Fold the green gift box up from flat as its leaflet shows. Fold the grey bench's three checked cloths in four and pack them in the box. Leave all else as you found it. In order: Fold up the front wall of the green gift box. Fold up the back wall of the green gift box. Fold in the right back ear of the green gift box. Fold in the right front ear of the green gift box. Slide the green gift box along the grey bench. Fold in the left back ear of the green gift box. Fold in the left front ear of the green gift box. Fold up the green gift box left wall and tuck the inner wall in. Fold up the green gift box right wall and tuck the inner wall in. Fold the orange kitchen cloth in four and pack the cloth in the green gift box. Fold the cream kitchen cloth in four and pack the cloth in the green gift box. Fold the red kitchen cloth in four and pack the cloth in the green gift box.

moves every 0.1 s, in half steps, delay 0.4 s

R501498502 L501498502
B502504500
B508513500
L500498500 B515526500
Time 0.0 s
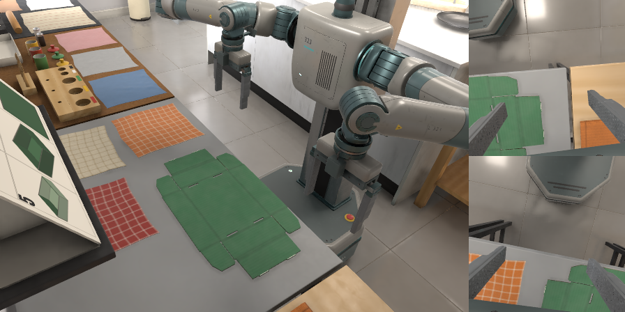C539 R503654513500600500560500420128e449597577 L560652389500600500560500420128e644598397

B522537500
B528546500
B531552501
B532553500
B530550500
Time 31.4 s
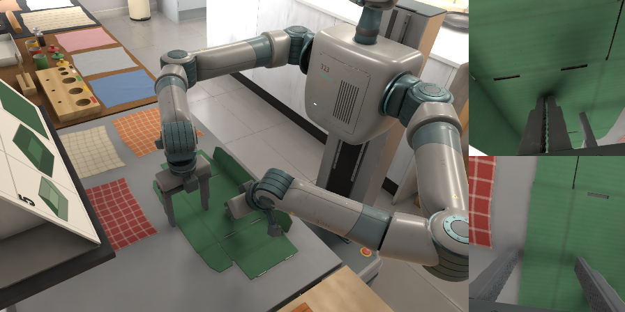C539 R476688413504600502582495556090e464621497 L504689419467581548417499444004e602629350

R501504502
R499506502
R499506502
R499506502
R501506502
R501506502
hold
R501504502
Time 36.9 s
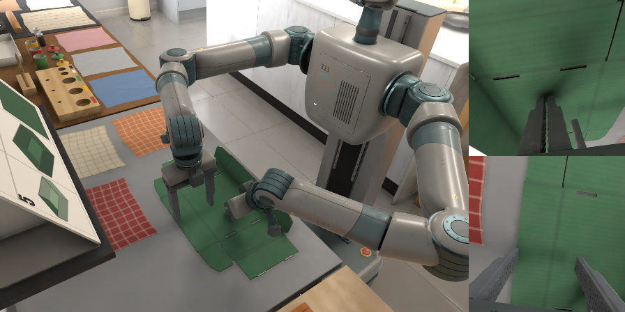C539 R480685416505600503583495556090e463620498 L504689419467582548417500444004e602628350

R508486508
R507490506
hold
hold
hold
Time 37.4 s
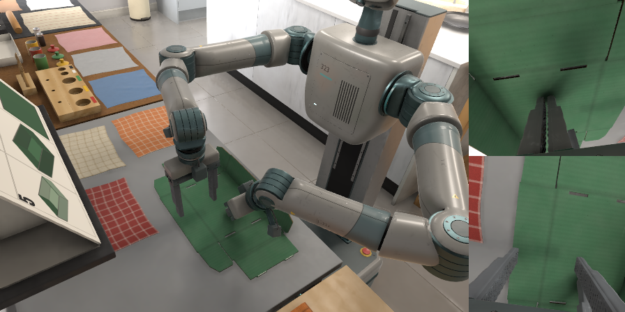C539 R482681417505600503583495556090e463618499 L504689419467581548417500444004e602629350

hold
L499518502
L499522502
hold
L499524502
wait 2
R495504496 L499526502
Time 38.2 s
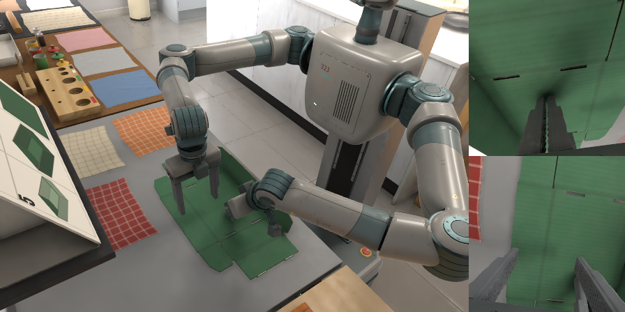C539 R482680418505600503583495556090e463618499 L504689419467581548417500444004e602629350

R490508491
R486514484
R485518479
R485522477
R489526478
R493528481
R496530484499502502500
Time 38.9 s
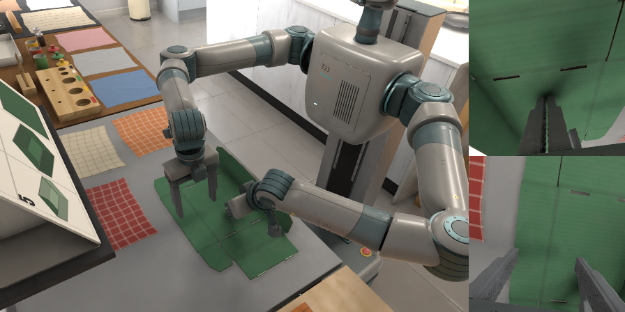C539 R481682416505600503583494556090e463618498 L504689419467581548417500444004e602629350

R499526489
R500520492
R499512496
hold
hold
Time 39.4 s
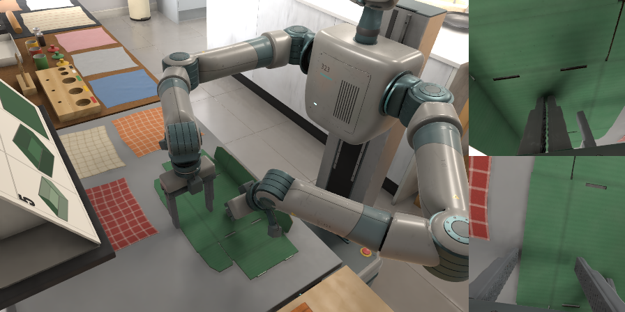C539 R479688411505600503583495555090e466622494 L504689419467581548417500444004e602629350

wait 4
R498500501
hold
hold
R499504502
R501506502
R501508502
R503506503
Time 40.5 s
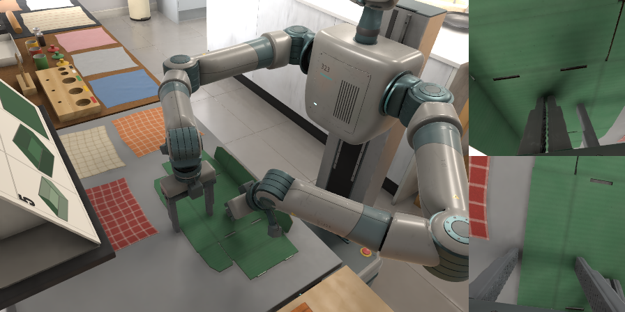C539 R479690410504600503583495555090e466623493 L504689419467581548417500444004e602629350

R503502505e499498502
R505502505e499498504
Re500498500
hold
R501502502501500498500
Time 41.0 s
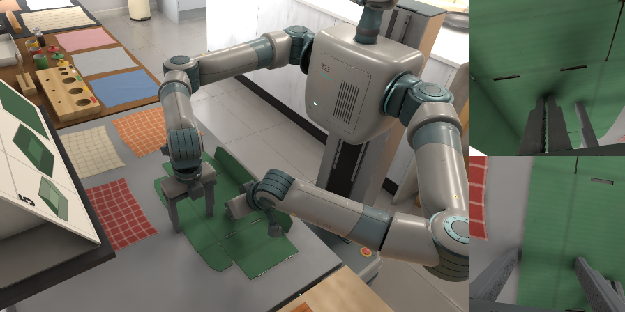C539 R479691410504600502583495555090e466624493 L504689419467581548417500444004e602629350

hold
hold
hold
R505502505
hold
R505502505
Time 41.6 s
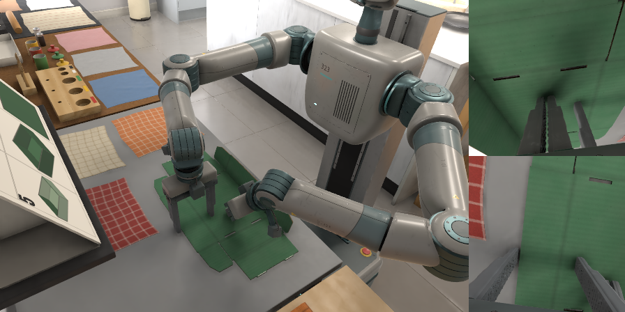C539 R480691411504600502583496555090e466623494 L504689419467581548417500444004e602629350

R505502505
hold
R505502505
hold
R507502506
hold
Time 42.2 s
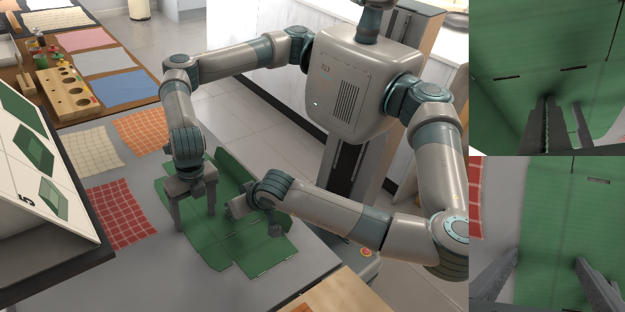C539 R480691411504600502583496555091e466623494 L504689419467581548417500444004e602629350

hold
hold
R507500506
R509500506
hold
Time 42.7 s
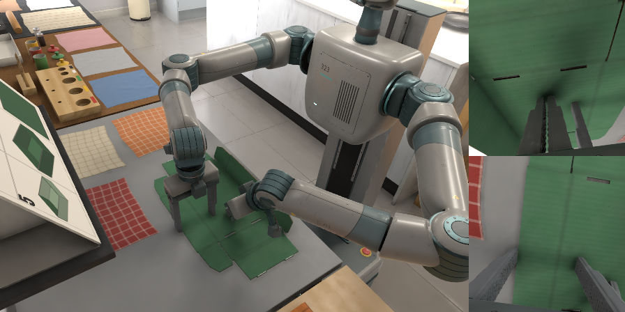C539 R481691411503600502583497555091e465623494 L504689419467581548417500444004e602629350

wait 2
R509498506
R509496506
R509492506
R509490506
R509488506
R509488506
R509488506
R509490506
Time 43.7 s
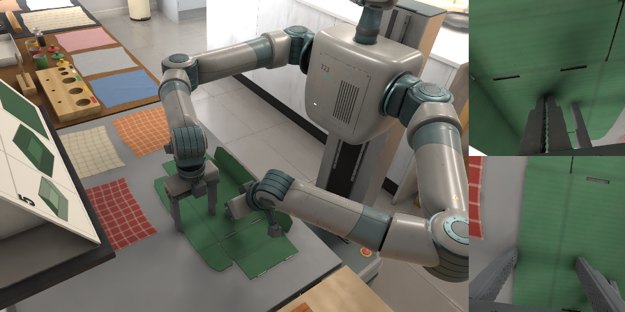C539 R481690411503600502583497555092e465623495 L504689419467581549417500444004e603629350

hold
R509496506
hold
hold
R509496506
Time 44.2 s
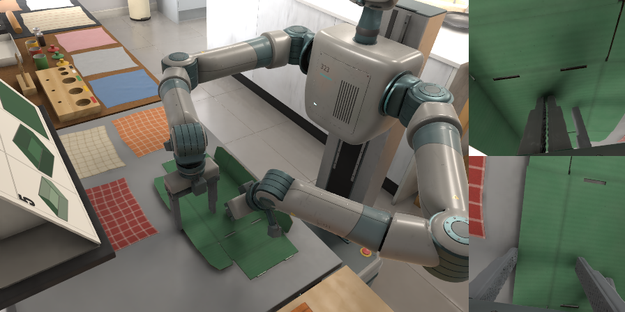C539 R481688412503600502584497555092e465622495 L504689419467581549417500444004e603629350

R509492506
R509488506
R509486506
R511484507
R511482507
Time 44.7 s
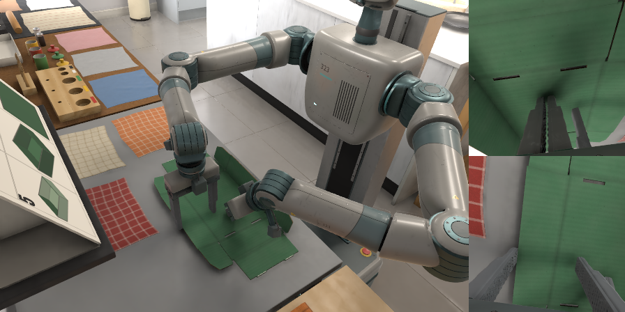C539 R481688412503600502584497555092e465621495 L504689419467581549417500444004e603629350

R511480507
R511480507
R511480507
R510480509
R504480507
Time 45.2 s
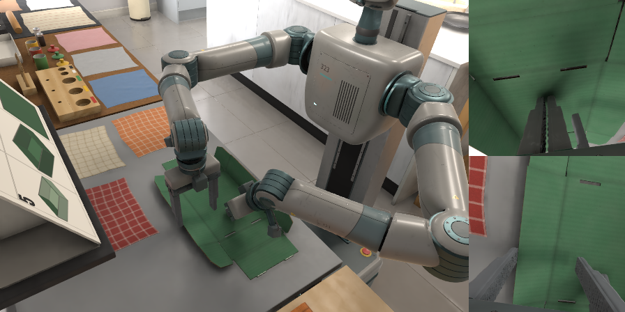C539 R481685412503600502584496555092e465620495 L504689419467581549417500444004e603629350

R506482508
R507486506
hold
hold
R499500502
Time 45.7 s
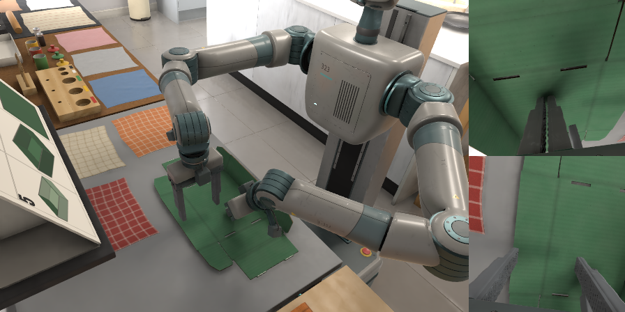C539 R484681413504600502583495555090e465618495 L504689419467581548417499444004e603629350

R499500502
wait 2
R494504498
R488506497
R483512493
R479518492
R479522492
R481524493500498500500
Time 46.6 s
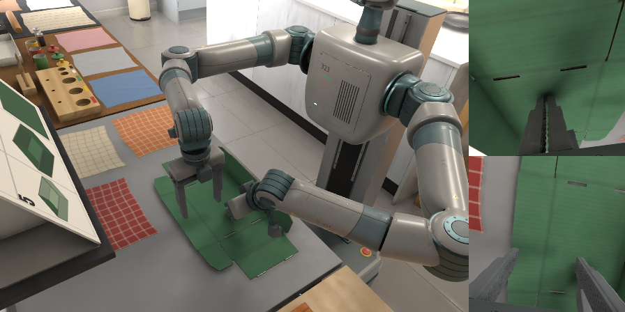C539 R484680414504600503583495555090e465617495 L504689419467581548417500444004e602629350

R485526494
R489528495
R493528496
R494528498
R498524499
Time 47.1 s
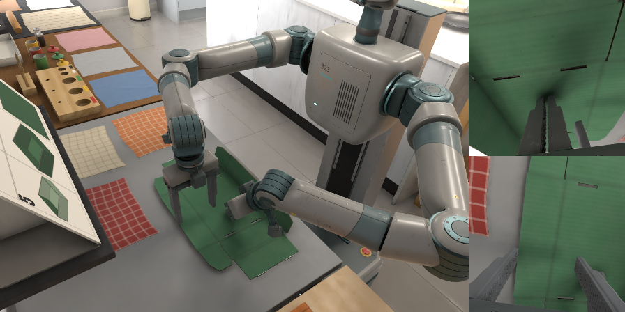C539 R481683412505600503583495555090e465620494 L504689419467581548417500444004e602629350

R501518502
R503510503
hold
hold
hold
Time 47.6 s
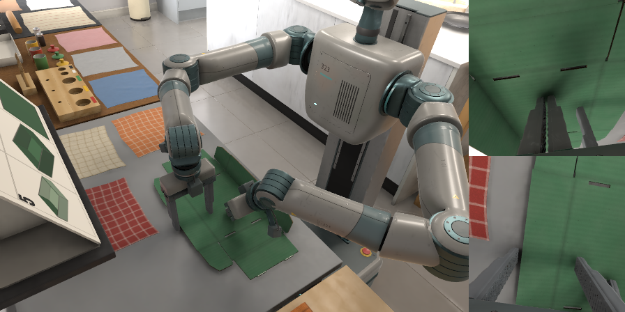C539 R479689411505600503583495556090e466623494 L504689419467581548417500444004e602629350

R501500502
R505500505
R506500508
R506498508
R507494506502500499500
R507492506503500497500
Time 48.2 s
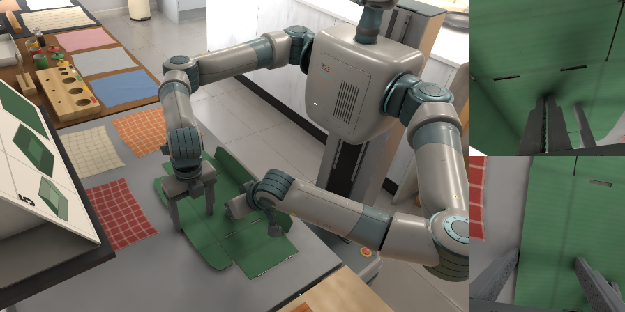C539 R480690411504600503583495556090e466624494 L504689419467581548417500444004e602629350

R509486506506500493500
R508482508507500489500
R510476509510500486500
R512472509511500484500
R515468512511500484500
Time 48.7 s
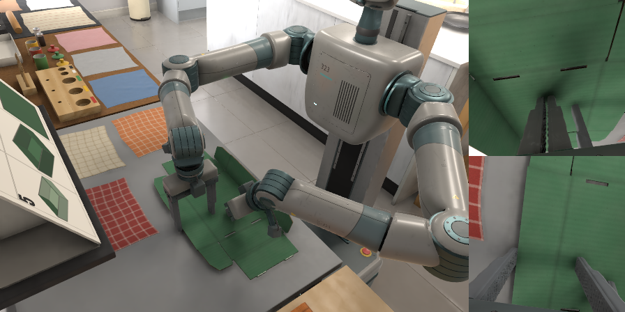C539 R480690412504600503583495555091e465624494 L504689419467581549417500444004e602629350

R517464513511498482500
R521464516511498482500e508484486
R521468516511498482500
R519480514
hold
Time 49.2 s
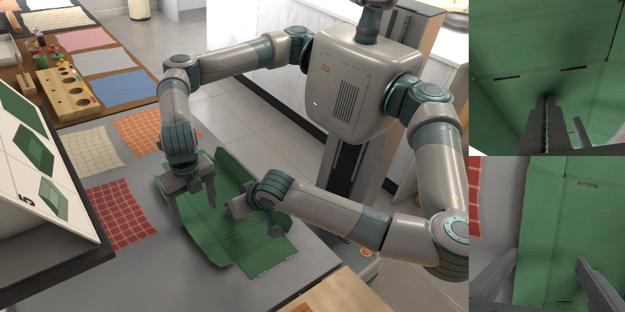C539 R481685413512599508582486555092e467622492 L504689419467581549417500444004e603629350

hold
R507502506503500497500
hold
hold
R510500509
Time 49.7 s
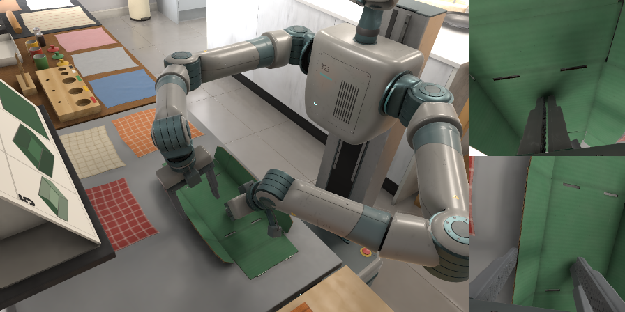C539 R484679414520597513581476554091e468619490 L504689419467581548417500444004e602629350

R513496512
R521494516
R524492519
R527494522
R529494522
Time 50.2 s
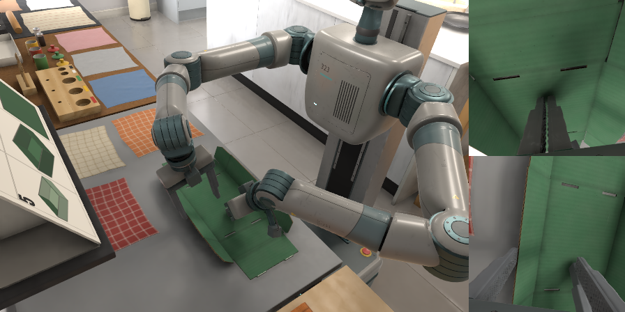C539 R484678414520597513581476554091e468619490 L504689419467581548417500444004e603629350

R531496525
R530496527
R528498526
R528500526
R529506524
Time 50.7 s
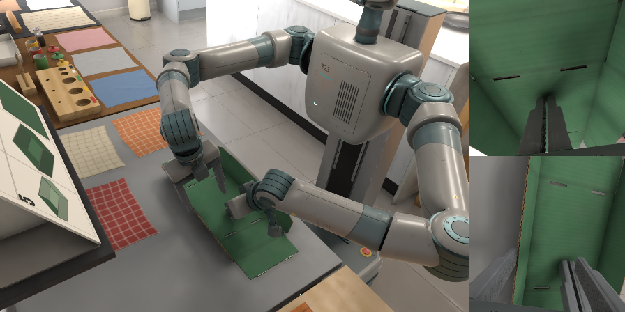C539 R489676418520597513581476554091e466618493 L504689419467581548417500444004e603629350

R529510524
R529514524
R527518522
R524520519
R521522516
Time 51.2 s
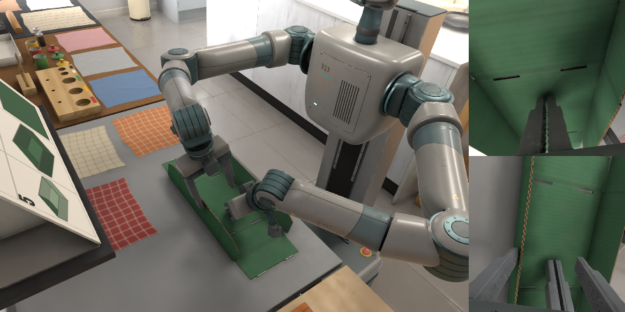C539 R495676422520597513580476554090e465619496 L504689419467581548417500444004e603629350

R515520514
R511520511
hold
hold
hold
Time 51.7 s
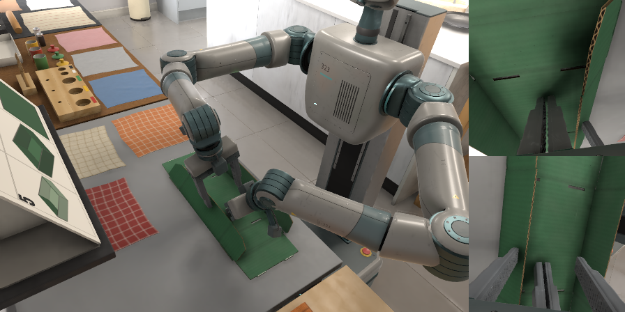C539 R500679425521597513581476554090e464621498 L504689419467581548417500444004e602629350

hold
hold
hold
hold
hold
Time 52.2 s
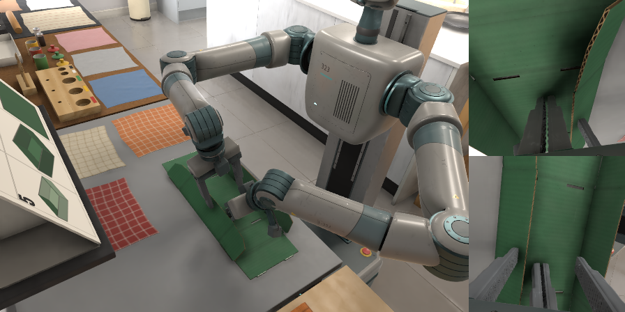C539 R500680426520597513581476554090e463622498 L504689419467581548417500444004e602629350

hold
hold
hold
hold
hold
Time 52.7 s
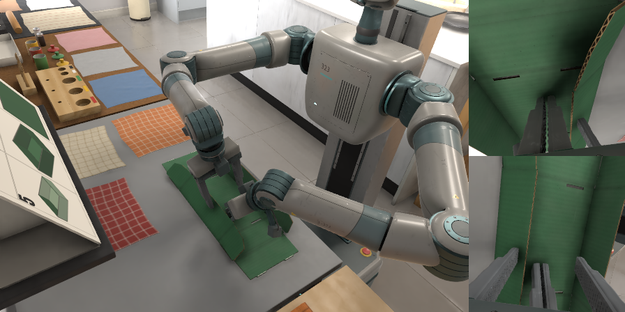C539 R500680426520597513581476554090e463622498 L504689419467581548417500444004e602629350

hold
hold
hold
hold
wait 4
R496496501
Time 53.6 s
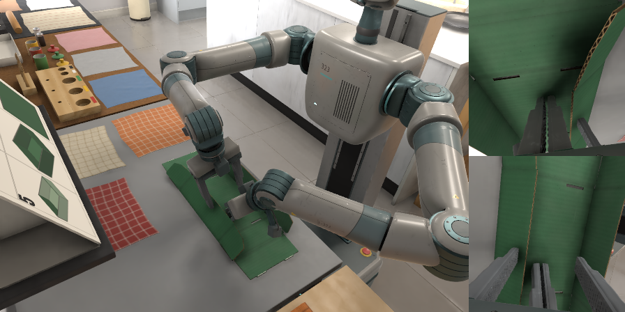C539 R501680426520597513581476554090e463622498 L504689419467581548417500444004e602629350

R486482496
R472464490e505474491 Le493508502
R459452489500500500500
R444446493496500505500
R432450500494500509496
R420462511492500512500
R414478520492500514490
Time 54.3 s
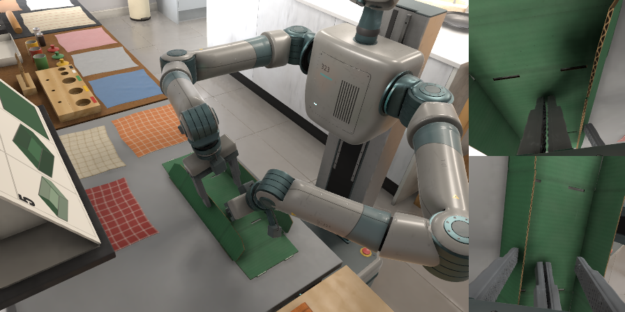C539 R498677424521597514580475554090e464621497 L504689419467581548417500444004e602629350

R412492528492500514500
R411500532492500514493
R412504534492500512500e478494558
R411506536491500512493e478492558
R411506538492500512500e479496561
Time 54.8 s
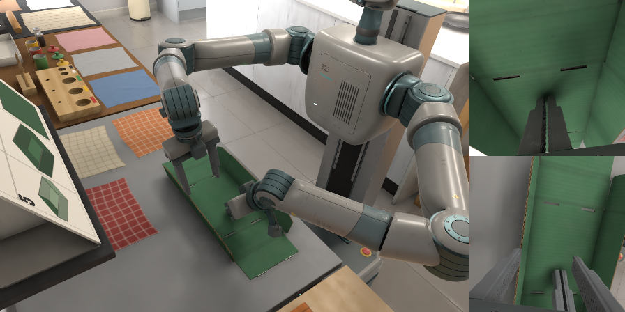C539 R483668426514599509582483555080e462614502 L504689419467581548417500444004e602629350

R411506538492500512496
R411510536493500511500
R412516534
R414524535496500505500
R421534532
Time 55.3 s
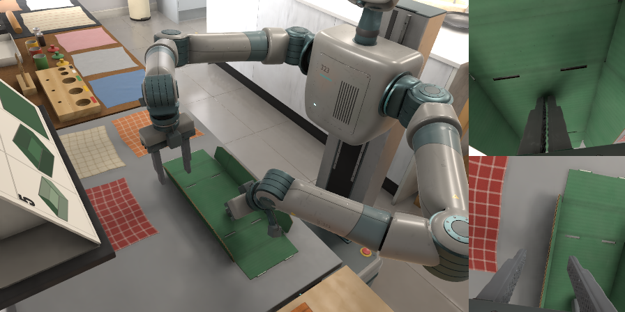C539 R464669433505600503583494556062e457612514 L504689419467581548417500444004e602629349

R442546523
R463552515
R481554507
R491548504
R498532501
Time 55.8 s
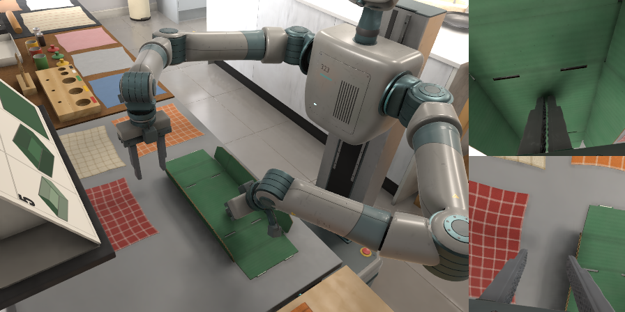C539 R446673440500600500583500556062e454615523 L504689419467581548417500444004e602629350

hold
hold
hold
hold
hold
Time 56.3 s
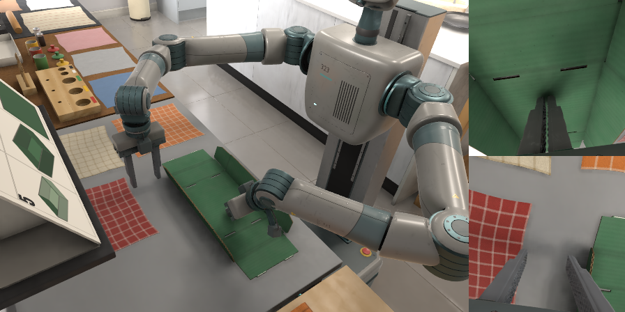C539 R442683441500600500583500556062e453621525 L504689419467581548417500444004e602629349

R500500500
R501502498
hold
hold
R500500500
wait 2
R506500508e498494506
R514500516500500500504
R525500523
R532500527500502500500
R540500529
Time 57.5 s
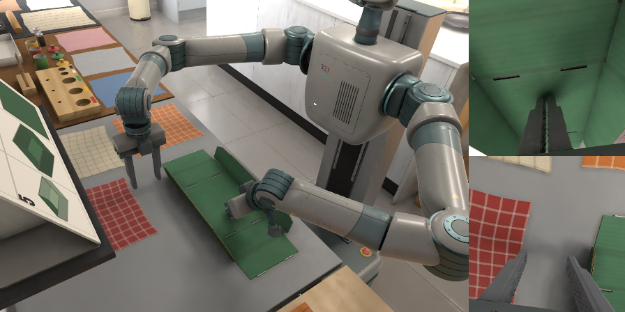C539 R443683441500600500583500556062e453621525 L504689419467581548417500444004e602629350

R546500529
R551500524
R553502517
R555500505
R555500496
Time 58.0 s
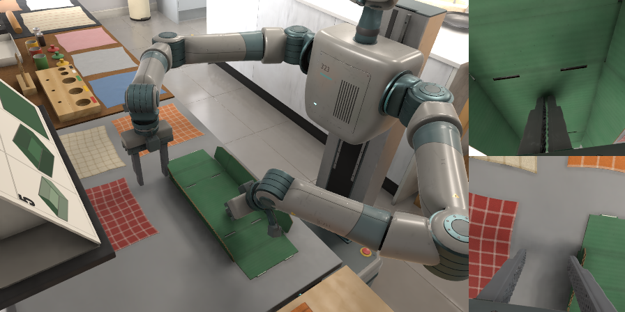C539 R448683445499600500583501555066e452620530 L504689419467581548417500444004e602629350

R554500486
R551500474
R545500465e508494457
R536500458
R527500455
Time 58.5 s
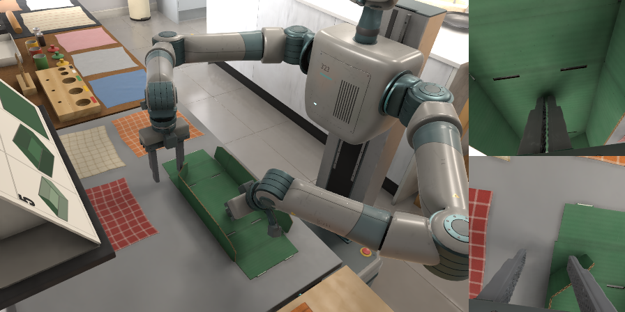C539 R459683448499600500584501555066e452621533 L504689419467581548417500444004e602629350

R518500455
R511500461
R504500470
R501500482
R500500492
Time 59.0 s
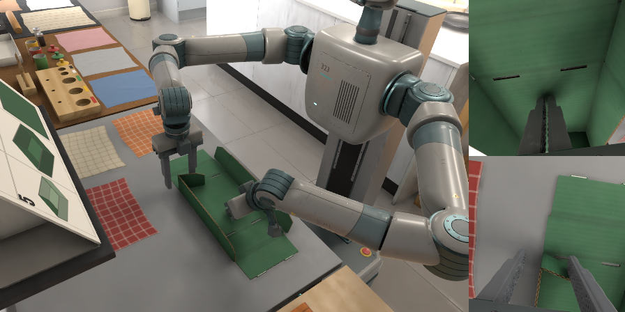C539 R468683441500600500583500555066e453620524 L504689419467581548417500444004e602629350

hold
hold
hold
R505500497500500500479
R512500493500500500460
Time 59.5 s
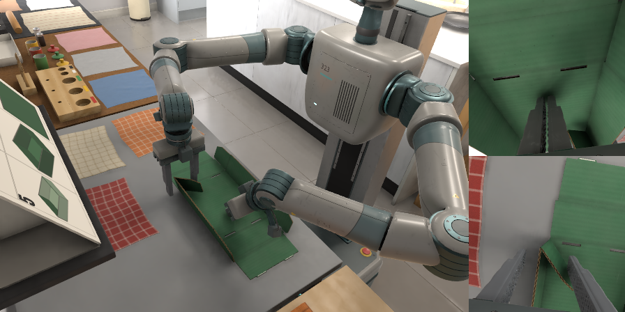C539 R469683435500600500583500555066e455620518 L504689419467581548417500444004e602629350

R517500492500500500467
R516502496
R511500499
hold
R502500501500500500497
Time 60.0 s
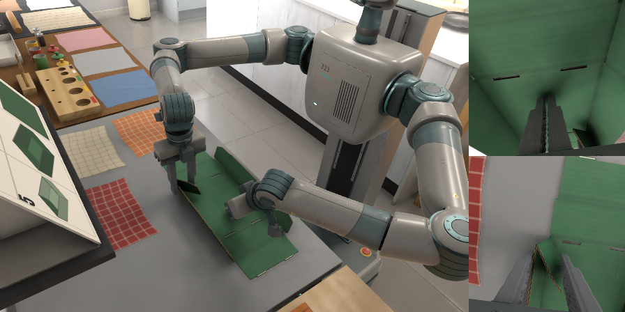C539 R470683434500600500583500555028e455620518 L504689419467581548417500444004e602629350

R500500500500500500509
hold
hold
hold
hold
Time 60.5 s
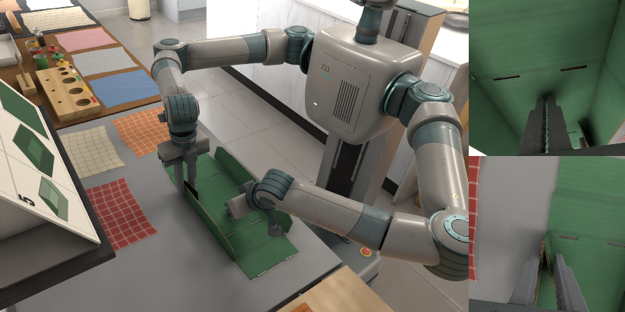C539 R472683434500600500583500555022e456621517 L504689419467581548417500444004e602629350

R498500499500500500490
R496500499
hold
hold
hold
hold
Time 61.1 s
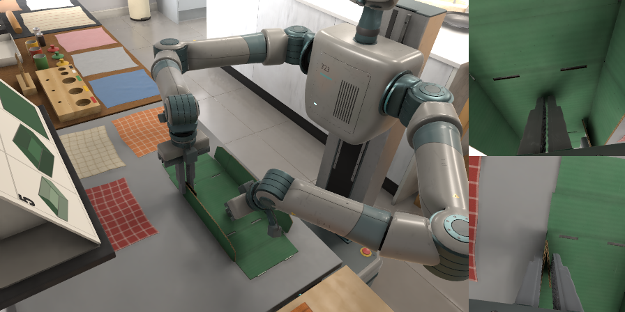C539 R472683434500600500583500555014e456621517 L504689419467581548417500444004e602629350

hold
R498498508500500500521
R494492513500500500540
R492478521498500499528
R489460526498500499512
R487440532
R489428539
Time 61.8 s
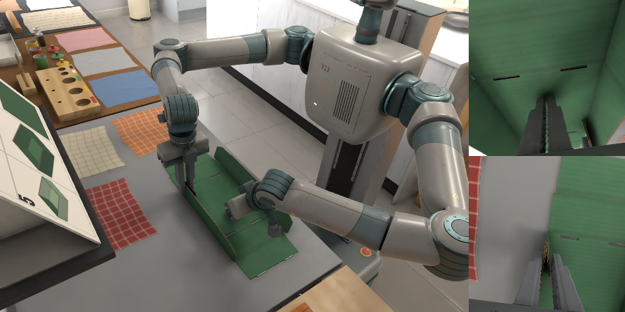C539 R472683434500600500583500555029e456621517 L504689419467581548417500444004e602629350

R502434554
R522448570e490470553
R539468583502500499500e489478561
R553482585
R562494583
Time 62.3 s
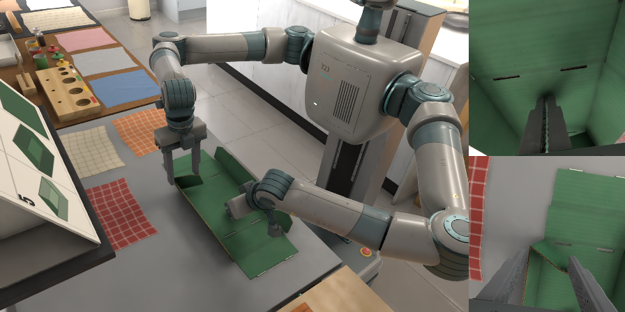C539 R470674439499600499583501555066e454616522 L504689419467581548417500444004e602629350

R565500580
R568502577
R571504575
R574506572
R574508572
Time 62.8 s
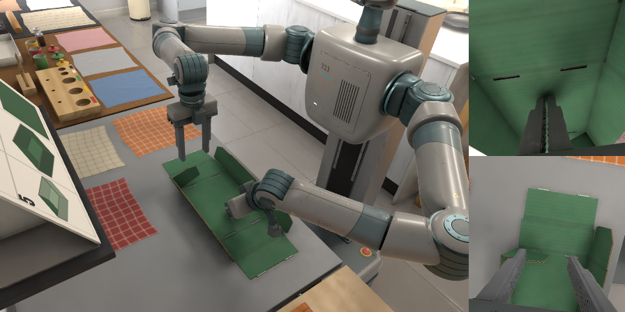C539 R478667455499600500583501555066e452612535 L504689419467581548417500444004e602629350

R574510570e499496525
R573514568
R571524565
R568538562
R551552547
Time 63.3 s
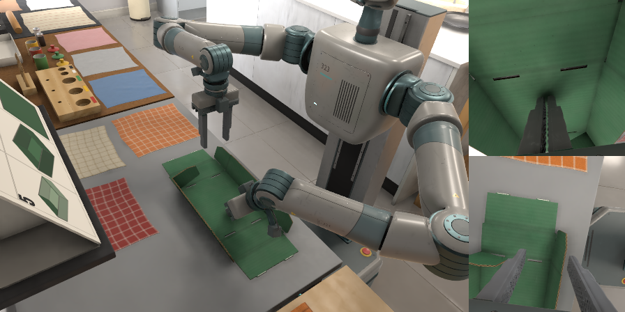C539 R493668471499600500583501555066e451612544 L504689419467581548417500444004e602629350

R533560532
R517560515
R509552506
R504536501
hold
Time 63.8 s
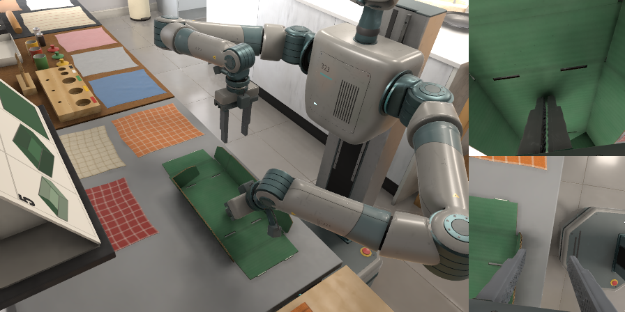C539 R507674484499600500583501555066e451614547 L504689419467581548417500444004e602629350

hold
hold
hold
R489500495
R480500490
